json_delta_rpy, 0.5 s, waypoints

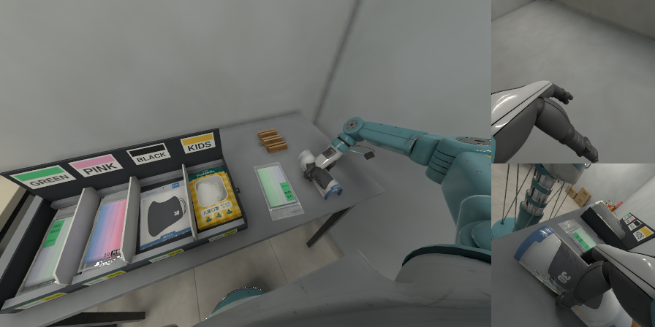R 420 -449 16, 0 -1 -100, -3 100 -1, 55, tips 15 12 127, 20 79 126, 5 85 125. L 207 298 752, 83 -50 24, -45 -86 -24, 96, tips 15 12 123, 21 -106 124, 4 -106 125. Base. Head -20 48. Camera 131 -27 555, 63 -23 -74, -34 -94 0

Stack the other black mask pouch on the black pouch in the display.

{"right": {"position": {"x": 0.3, "y": 1.0, "z": 0.0}, "rotation": {"roll": 0.1, "pitch": 0.0, "yaw": 0.0}, "grip": 0.20, "thumb": {"thumb_x": 0.7, "thumb_y": 18.9, "thumb_z": -5.3}, "index": {"index_x": 0.0, "index_y": -17.1, "index_z": -2.7}, "middle": {"middle_x": 0.0, "middle_y": -17.3, "middle_z": -1.4}}, "left": {"position": {"x": 0.2, "y": -0.1, "z": 0.0}, "middle": {"middle_x": 0.0, "middle_y": 0.1, "middle_z": 0.0}}, "base": {"forward": 0.0, "left": 0.2, "turn_left": 0.0}, "head": {"pan": 0.1, "tilt": 0.1}}
